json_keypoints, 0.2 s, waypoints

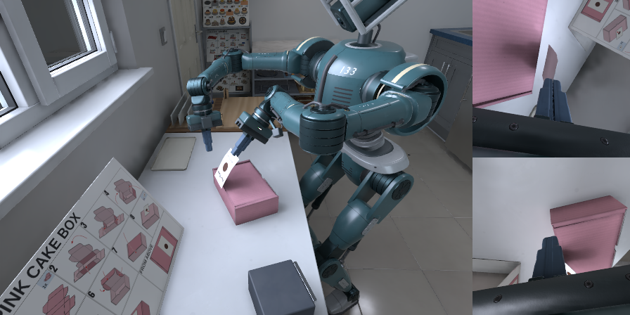R 502 -128 149, 0 25 -97, -100 -3 0, 0. L 441 -11 182, 66 -1 -75, 75 1 66, 0. Base. Camera 675 696 641, -26 -80 -54, -94 34 -4
{"right": {"points": [502.5, -158.4, 265.3, 512.1, -127.7, 149.3, 492.1, -128.2, 149.2]}, "left": {"points": [362.0, -10.2, 272.0, 449.0, -10.8, 188.7, 434.0, -11.0, 175.4]}, "base": [0.0, 0.0, 0.000]}

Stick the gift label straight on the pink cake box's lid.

{"right": {"points": [502.4, -158.1, 265.3, 512.3, -127.4, 149.3, 491.9, -127.9, 149.2]}, "left": {"points": [360.7, -17.0, 271.4, 448.2, -18.4, 188.7, 433.3, -18.5, 175.3]}}
